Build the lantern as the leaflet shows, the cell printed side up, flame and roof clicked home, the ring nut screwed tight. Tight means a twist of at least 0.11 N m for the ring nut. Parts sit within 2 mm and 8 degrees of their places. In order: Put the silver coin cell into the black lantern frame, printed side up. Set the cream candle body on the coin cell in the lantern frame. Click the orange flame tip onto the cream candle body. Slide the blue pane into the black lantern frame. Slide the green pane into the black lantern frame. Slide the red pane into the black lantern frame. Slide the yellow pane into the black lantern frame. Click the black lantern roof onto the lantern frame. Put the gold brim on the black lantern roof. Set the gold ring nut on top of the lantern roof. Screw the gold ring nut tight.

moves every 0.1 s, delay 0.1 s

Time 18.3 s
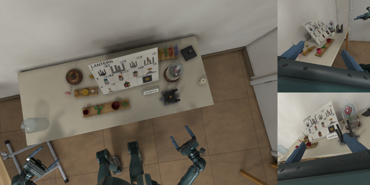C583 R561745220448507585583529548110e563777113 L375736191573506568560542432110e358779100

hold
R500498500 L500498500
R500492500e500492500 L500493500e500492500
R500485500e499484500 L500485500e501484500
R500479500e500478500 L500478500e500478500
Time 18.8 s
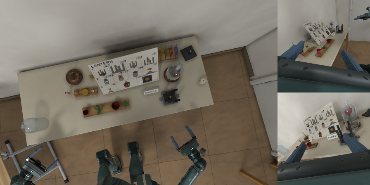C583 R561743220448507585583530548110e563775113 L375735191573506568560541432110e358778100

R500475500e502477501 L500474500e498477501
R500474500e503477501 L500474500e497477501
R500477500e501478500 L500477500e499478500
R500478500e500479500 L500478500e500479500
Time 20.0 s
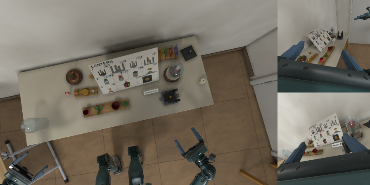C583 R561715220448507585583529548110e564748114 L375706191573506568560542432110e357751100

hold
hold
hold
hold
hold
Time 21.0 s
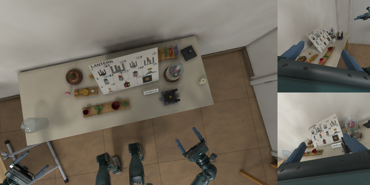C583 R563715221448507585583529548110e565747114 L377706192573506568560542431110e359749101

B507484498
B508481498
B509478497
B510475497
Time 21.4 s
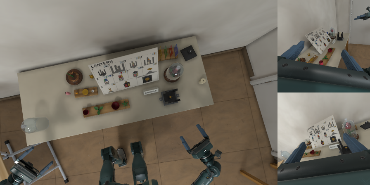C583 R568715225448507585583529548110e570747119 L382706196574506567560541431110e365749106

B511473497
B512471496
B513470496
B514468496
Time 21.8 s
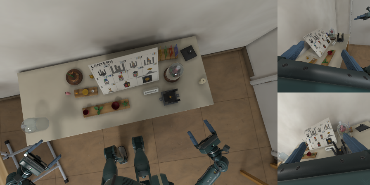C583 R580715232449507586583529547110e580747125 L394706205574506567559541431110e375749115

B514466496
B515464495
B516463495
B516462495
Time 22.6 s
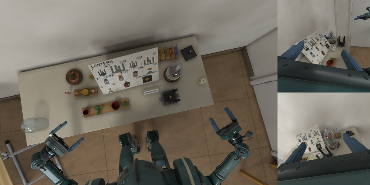C583 R610715249452507587585529544110e607747142 L423706228576506565557542429110e401749138

B517459495
B517460495
B517460495
B517460495
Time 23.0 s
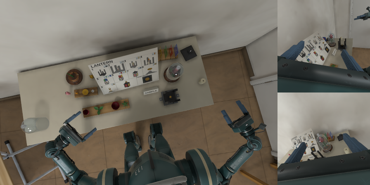C583 R627715259453507588585529543110e622747152 L439706240577506563556541428110e416749150

B516461495
B516462496
B515463496
B515465496
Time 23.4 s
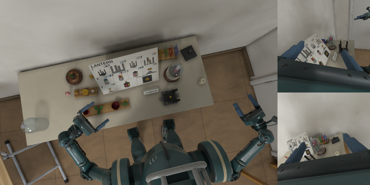C583 R643715267454507589586529542110e637747161 L455706252578506562555542427110e431749162

B514467495
B513468496
B512470496
B512472497
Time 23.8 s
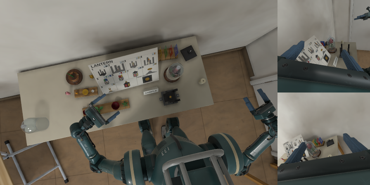C583 R657715275455507589586529541110e650747168 L469706261579506561554541427110e444749172

B511474497
B510476497
B509479497
B508482498
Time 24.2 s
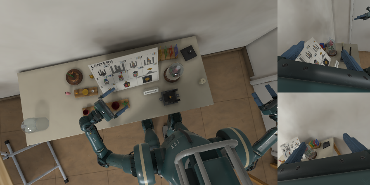C583 R668715280456507590587529540110e660747174 L481706269579506561553541426110e454749180

B507485498
B505487498
B504490499
B503493499
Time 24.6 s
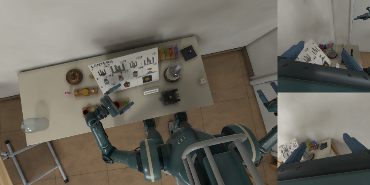C583 R675715284457507590587529539110e666747178 L487706273580506560553541426110e461749185

B502496499
hold
hold
hold
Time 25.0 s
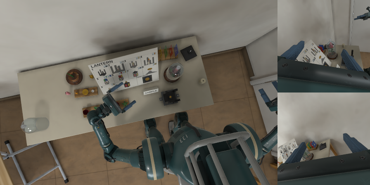C583 R677715285457507590587529539110e668747179 L489706275580506560552541426110e462749186

hold
hold
L496501501498501502460
L491502502496502505460
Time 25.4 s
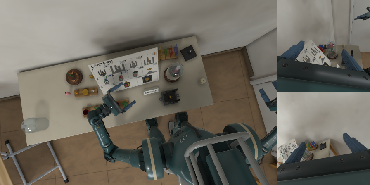C583 R677715285457507590587529539110e668747178 L489706275580507560552541425110e462749186

L483503503492503509460
L477504504489504512460
L473504505488504513460
L472505505488504514460
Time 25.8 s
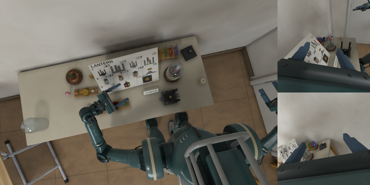C583 R677715285457507590587529539110e668747178 L481708276581525553542538418074e454740188

L471505504487505515466
L471505504487505515500
L470508504488504515500
L469511504488503515500
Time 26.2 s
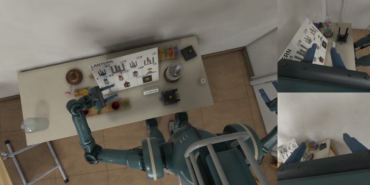C583 R677715285457507590587529539110e668747178 L469710278576551540528530409038e442722192

L468515503488503515500e490467512
L466519503489503516500
L466524503490503517500
L467529504491503517500e500495518
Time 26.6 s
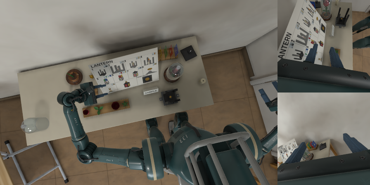C583 R677715285457507590587529539110e668747178 L456717280564572526517519403036e438708198

L467537505492502517500e500496515
L466544505493502518500
L466549505494502519500
L467550505494502519500
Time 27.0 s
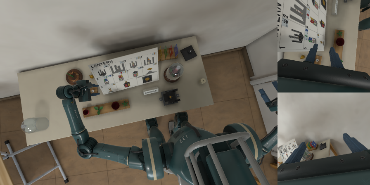C583 R677715285457507590587529539110e668747179 L442733282544588514510511401036e438707204

L467551505495502519500
L467551506495503519500
L467550506495503519500
L469548506495502518500
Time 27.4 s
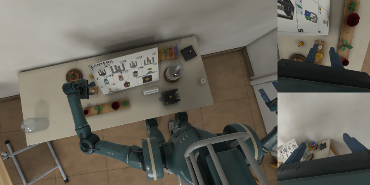C583 R677715285457507590587529539110e668747179 L428754284519598505504504400036e439711208

L475542505497502514500
L482536504498501510500
L490527502499500506500
L497518501
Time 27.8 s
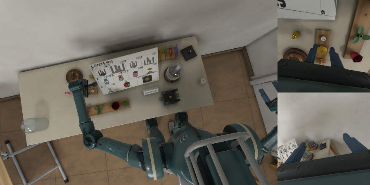C583 R677715285457507590587529539110e668747179 L418771285501600500501500400036e442716213

L500508500
hold
hold
L500500501
hold
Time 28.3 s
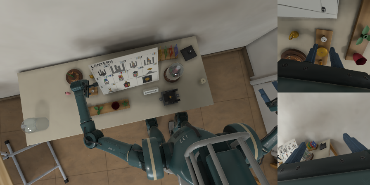C583 R677715285457507590587529539110e668747179 L418774285500600500501500400036e442717214

L500501500500500500497
L502505500
L504510501500501500497
L506516502
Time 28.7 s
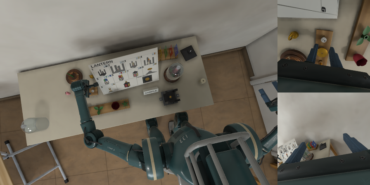C583 R677715285457507590587529539110e668747179 L418776285500600500501500400030e442717214

L506519502500500500496
L504518501500500500500
L502515500
L501511500
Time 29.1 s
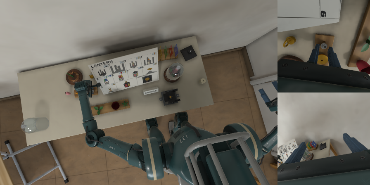C583 R677715285457507590587529539110e668747179 L420783286500600500500500400026e444720214

L501509501
hold
hold
hold
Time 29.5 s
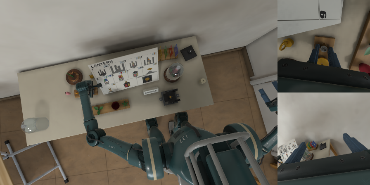C583 R677715285457507590587529539110e668747179 L421786286500600500500500400026e444721215

L499500499500500500497
hold
L500500500500500500497
hold
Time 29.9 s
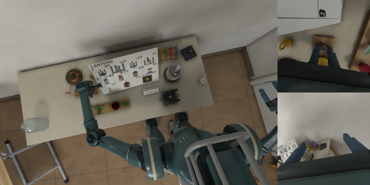C583 R677715285457507590587529539110e668747179 L421786286500600500500500400020e444721215

L500500500500500500497
L500500500
L500500500500500500497
L500500500500500500497
L500496500500500500497
L500489500
L500485500
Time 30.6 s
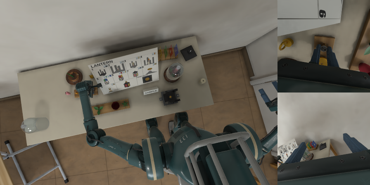C583 R677715285457507590587529539110e668747179 L421786286500600500500500400019e444721215

L501486500500500500497
L500490500
hold
L500499500
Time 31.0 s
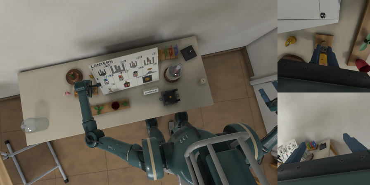C583 R677715285457507590587529539110e668747179 L421781286500600500500500400019e443719214

hold
hold
L500492500
L500481500
L500465500
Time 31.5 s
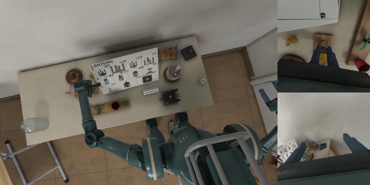C583 R677715285457507590587529539110e668747179 L421779286500600500500500400019e443719214

L502455500
L509452499500499500500
L520458498500498500500
L534468497500496500500
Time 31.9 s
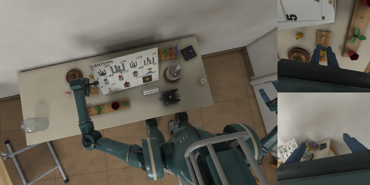C583 R677715285457507590587529539110e668747179 L422762286500600500501500400019e441713213

L546479496500495500500e499501494
L554489496500495499500
L557497496500494499500
L558500496499494499500
